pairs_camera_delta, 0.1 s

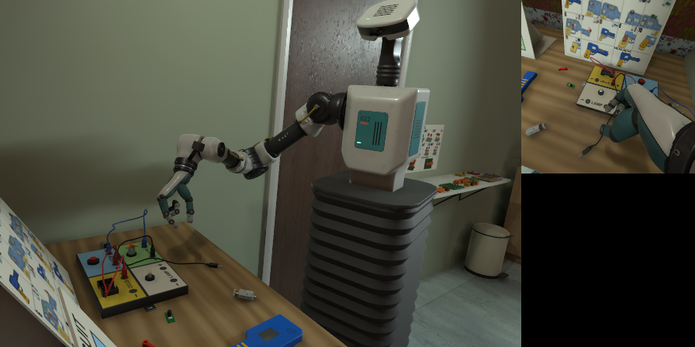R -213 129 970, 36 93 -8, -83 27 -49, 13, tips 16 27 124, 15 67 125, 7 43 74, -10 40 66, -22 39 60. Base. Camera 501, 7 -97 -22

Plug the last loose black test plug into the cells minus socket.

position x=+13 y=-1 z=+3 rotation rx=-1.8 ry=-12.1 rz=-6.1 thumb thumb_x=+0 thumb_y=+0 thumb_z=+0 index index_x=+0 index_y=+0 index_z=+0 middle middle_x=+0 middle_y=+0 middle_z=+0 ring ring_x=+0 ring_y=+0 ring_z=+0 little little_x=+0 little_y=+0 little_z=+0 | base forward=+0 left=+0 turn_left=+0.0
